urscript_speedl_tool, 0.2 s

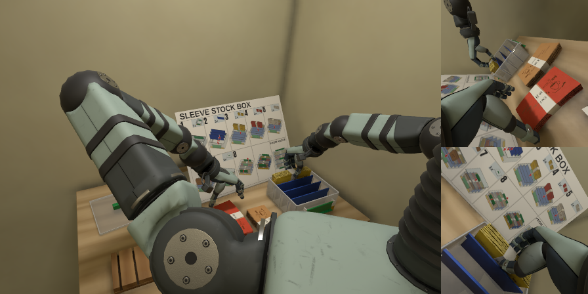R 251 496 739, 0 100 0, -43 0 90, 23, tips 13 19 104, 18 54 105, 3 55 105, -10 54 102. L 33 521 617, 0 100 0, -89 0 -45, 81, tips 12 11 103, 18 -89 104, 3 -90 105, -10 -90 102. Base. Camera 584, 1 49 87, 100 -3 0

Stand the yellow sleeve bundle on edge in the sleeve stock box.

speedl(in_tool([0.000, 0.000, 0.007, 0.00, 0.00, 0.00]), a=5) # right
rq_move(231) # right
set_thumb([0.000, 0.000, 0.000]) # right
set_index([0.000, 0.000, 0.000]) # right
set_middle([0.000, 0.000, 0.000]) # right
set_ring([0.000, 0.000, 0.000]) # right
speedl(in_tool([0.000, 0.000, 0.000, 0.00, 0.00, 0.00]), a=5) # left
rq_move(0) # left
set_thumb([0.000, 0.000, 0.000]) # left
set_index([0.000, 0.000, 0.000]) # left
set_middle([0.000, 0.000, 0.000]) # left
set_ring([0.000, 0.000, 0.000]) # left
set_base([0.000, 0.000, 0.00])
